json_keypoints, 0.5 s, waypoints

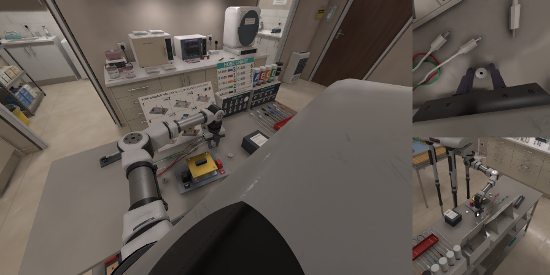R 595 -453 12, 0 0 -100, -39 -92 0, 36. Base. Camera 230 -56 595, 53 -49 -69, -68 -73 0
{"arm": {"points": [595.3, -453.1, 132.0, 606.3, -427.4, 12.1, 584.3, -478.6, 12.0]}, "base": [0.0, 0.0, 0.000]}

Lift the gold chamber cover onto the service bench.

{"arm": {"points": [592.1, -447.7, 193.0, 609.2, -425.7, 73.0, 574.9, -469.8, 73.0]}}
